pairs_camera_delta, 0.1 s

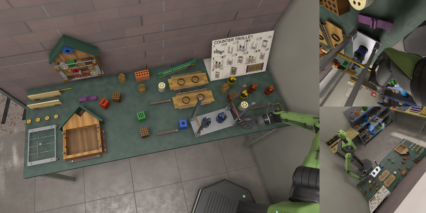R 476 92 1290, -97 3 -23, -19 43 88, 0, tips 18 38 105, 19 53 107, 6 43 64, -10 38 59. Base. Camera 1381, -1 -38 -92

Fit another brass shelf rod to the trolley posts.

position x=-1 y=-4 z=+2 rotation rx=+0.3 ry=+1.0 rz=-0.4 grip=+1 thumb thumb_x=+3 thumb_y=+19 thumb_z=-13 index index_x=+4 index_y=-18 index_z=-13 middle middle_x=+0 middle_y=+0 middle_z=+0 ring ring_x=+0 ring_y=+0 ring_z=+0 | base forward=+0 left=+0 turn_left=+0.0
